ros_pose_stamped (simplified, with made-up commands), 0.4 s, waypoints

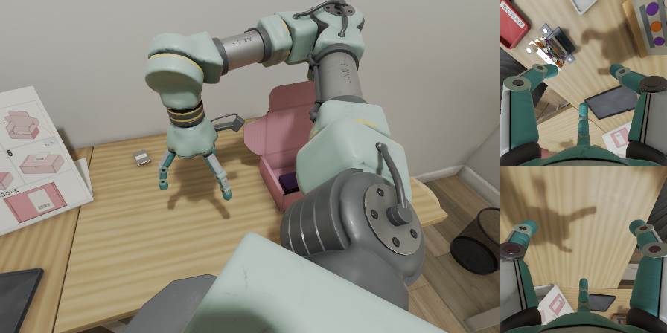R 335 -325 945, -1 -1 -100, -32 95 -1, 142, tips 0 -79 146, 69 39 146, -69 40 147. L 432 256 940, 0 -1 -100, 77 64 0, 86, tips 0 51 147, 43 -25 147, -44 -26 147. Base. Head -60 46. Camera 66 -69 1343, 34 -60 -72, -87 -50 0
right_pose: {position: {x: 0.3351, y: -0.3253, z: 0.9447}, orientation: {x: 0.162, y: -0.987, z: 0.005, w: 0.005}}
right_gripper: {position: 0.1421}
right_thumb: {thumb_x: 0.0000, thumb_y: -0.0792, thumb_z: 0.1462}
right_index: {index_x: 0.0687, index_y: 0.0393, index_z: 0.1465}
right_middle: {middle_x: -0.0686, middle_y: 0.0396, middle_z: 0.1468}
left_pose: {position: {x: 0.4321, y: 0.2556, z: 0.9400}, orientation: {x: 0.425, y: 0.905, z: -0.004, w: 0.004}}
left_gripper: {position: 0.0856}
left_thumb: {thumb_x: 0.0000, thumb_y: 0.0511, thumb_z: 0.1466}
left_index: {index_x: 0.0434, index_y: -0.0251, index_z: 0.1465}
left_middle: {middle_x: -0.0442, middle_y: -0.0257, middle_z: 0.1470}
base: {forward: 0.0000, left: 0.0000, turn_left: 0.000}
head: {pan: -1.047, tilt: 0.804}

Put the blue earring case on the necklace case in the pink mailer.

right_pose: {position: {x: 0.4725, y: -0.3991, z: 0.9349}, orientation: {x: -0.015, y: -1.000, z: 0.002, w: 0.001}}
right_gripper: {position: 0.1417}
right_thumb: {thumb_x: 0.0000, thumb_y: -0.0790, thumb_z: 0.1463}
right_index: {index_x: 0.0686, index_y: 0.0391, index_z: 0.1466}
right_middle: {middle_x: -0.0685, middle_y: 0.0396, middle_z: 0.1469}
left_pose: {position: {x: 0.4314, y: 0.2544, z: 0.9407}, orientation: {x: 0.425, y: 0.905, z: -0.004, w: 0.004}}
left_gripper: {position: 0.0858}
left_index: {index_x: 0.0429, index_y: -0.0253, index_z: 0.1465}
left_middle: {middle_x: -0.0440, middle_y: -0.0255, middle_z: 0.1470}
